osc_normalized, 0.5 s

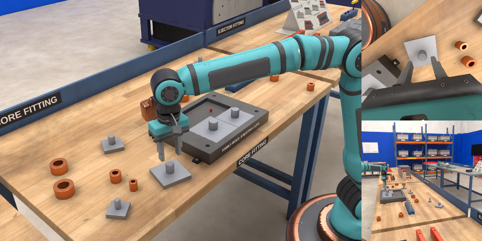R 499 560 943, 0 0 -100, 31 95 0, 46. Camera -150 1231 1619, 57 -64 -51, -75 -66 -2

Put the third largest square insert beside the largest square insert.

[-0.001, 0.003, -0.016, -0.006, 0.001, 0.000, 0.16]
